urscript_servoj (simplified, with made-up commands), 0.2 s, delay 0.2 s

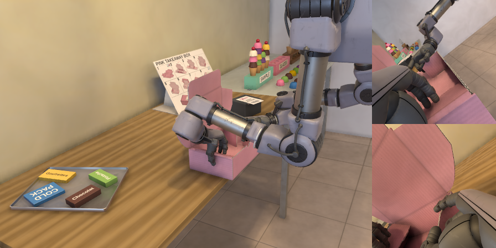R joints -20 14 101 97 -48 -10, 355 -113 847, 1 98 -22, 100 -1 -2, 16, tips 26 45 93, 27 111 121, 5 40 64, -11 38 58, -27 36 54. L joints -3 -4 109 48 -103 -79, 356 94 845, 0 -24 -97, 3 97 -24, 50, tips 15 -16 124, 24 -80 125, 5 -81 125, -13 -76 121, -34 -76 110. Torso joints 518. Base. Camera -138 1013 1387, 52 -77 -37, -84 -53 -6
right: servoj([-0.3427, 0.2396, 1.7619, 1.6887, -0.8435, -0.1660])
right: rq_move(214)
right: set_thumb([0.026, 0.045, 0.093])
right: set_index([0.027, 0.111, 0.121])
right: set_middle([0.005, 0.040, 0.064])
right: set_ring([-0.011, 0.038, 0.058])
right: set_little([-0.027, 0.036, 0.054])
left: servoj([-0.0437, -0.0708, 1.9089, 0.8458, -1.7906, -1.3729])
left: rq_move(123)
left: set_thumb([0.015, -0.016, 0.124])
left: set_index([0.024, -0.080, 0.125])
left: set_middle([0.005, -0.081, 0.125])
left: set_ring([-0.013, -0.076, 0.121])
left: set_little([-0.034, -0.076, 0.110])
set_torso([0.518])
set_base([0.000, 0.000, 0.0000])

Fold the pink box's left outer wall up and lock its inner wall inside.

right: servoj([-0.3462, 0.2448, 1.7501, 1.6999, -0.8449, -0.1703])
right: rq_move(210)
right: set_thumb([0.024, 0.044, 0.094])
right: set_index([0.027, 0.112, 0.120])
left: servoj([-0.0225, -0.1050, 1.8338, 0.7653, -1.8170, -1.4620])
left: rq_move(151)
left: set_thumb([0.015, -0.023, 0.124])
left: set_index([0.023, -0.077, 0.125])
left: set_middle([0.005, -0.077, 0.125])
left: set_ring([-0.013, -0.074, 0.121])
left: set_little([-0.034, -0.074, 0.110])
set_base([0.000, 0.000, 0.0002])
